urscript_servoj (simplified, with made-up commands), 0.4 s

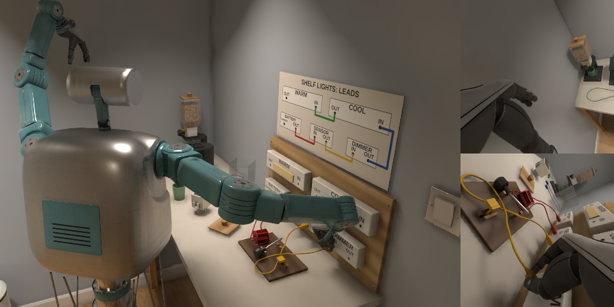R joints 98 137 -102 74 136 -70 -118, 86 -706 80, 22 -29 -93, 81 59 0, 2, tips 17 35 124, 16 58 125, 6 45 63. L joints 146 33 -70 45 78 -115 12, 480 343 585, 0 0 -100, -100 0 0, 96, tips 15 12 123, 21 -106 124, 4 -106 125. Torso joints 291. Base. Camera -849 -596 706, 92 19 -34, 21 -98 0
right: servoj([1.7131, 2.3875, -1.7852, 1.2976, 2.3753, -1.2277, -2.0673])
right: rq_move(250)
right: set_thumb([0.017, 0.035, 0.124])
right: set_index([0.016, 0.058, 0.125])
right: set_middle([0.006, 0.045, 0.063])
left: servoj([2.5557, 0.5737, -1.2235, 0.7927, 1.3658, -2.0122, 0.2059])
left: rq_move(0)
left: set_thumb([0.015, 0.012, 0.123])
left: set_index([0.021, -0.106, 0.124])
left: set_middle([0.004, -0.106, 0.125])
set_torso([0.291])
set_base([0.000, 0.000, 0.0000])

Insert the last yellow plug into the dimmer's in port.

right: servoj([1.7392, 2.3374, -1.7884, 1.2168, 2.3779, -1.2881, -2.1374])
right: rq_move(255)
right: set_thumb([0.020, 0.072, 0.104])
right: set_index([0.023, 0.023, 0.104])
right: set_middle([0.006, 0.045, 0.064])
left: servoj([2.5551, 0.5680, -1.2247, 0.7875, 1.3647, -2.0105, 0.2054])
